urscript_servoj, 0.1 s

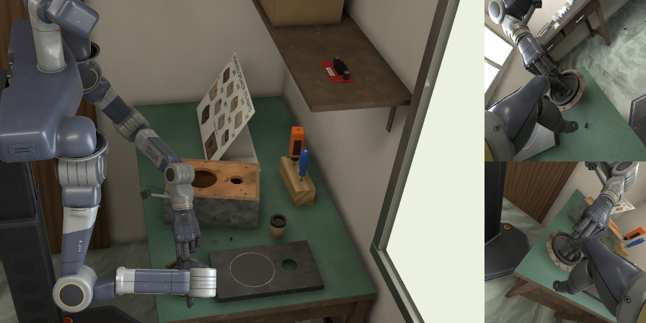R joints 99 27 -88 89 69 -98 -98, 322 -256 78, 0 10 -99, 0 99 10, 59, tips 15 9 125, 24 84 126, 6 84 126, -10 40 66, -21 39 60. L joints 24 32 -91 88 55 -50 -34, 323 -117 78, 0 -10 -99, 1 99 -10, 68, tips 15 -5 125, 24 -88 125, 6 -88 125, -10 -40 66, -21 -39 59. Torso joints 701. Base. Camera 156 -1340 1415, 20 76 -62, 97 -22 6
servoj([1.7286, 0.4669, -1.5317, 1.5591, 1.2069, -1.7096, -1.7107]) # right
rq_move(97) # right
set_thumb([0.015, 0.009, 0.125]) # right
set_index([0.024, 0.084, 0.126]) # right
set_middle([0.006, 0.084, 0.126]) # right
set_ring([-0.010, 0.040, 0.066]) # right
set_little([-0.021, 0.039, 0.060]) # right
servoj([0.4272, 0.5661, -1.5829, 1.5299, 0.9578, -0.8673, -0.6011]) # left
rq_move(75) # left
set_thumb([0.015, -0.005, 0.125]) # left
set_index([0.024, -0.088, 0.125]) # left
set_middle([0.006, -0.088, 0.125]) # left
set_ring([-0.010, -0.040, 0.066]) # left
set_little([-0.021, -0.039, 0.059]) # left
set_torso([0.701])
set_base([0.000, 0.000, 0.0000])

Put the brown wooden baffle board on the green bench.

servoj([1.6582, 0.4927, -1.4881, 1.6402, 1.2086, -1.7279, -1.6017]) # right
rq_move(98) # right
set_little([-0.021, 0.039, 0.059]) # right
servoj([0.4880, 0.5910, -1.5871, 1.6242, 0.9125, -0.9256, -0.4859]) # left
rq_move(68) # left
set_thumb([0.015, -0.004, 0.125]) # left
set_index([0.024, -0.089, 0.125]) # left
set_middle([0.006, -0.090, 0.125]) # left
set_base([0.000, 0.000, 0.0002])
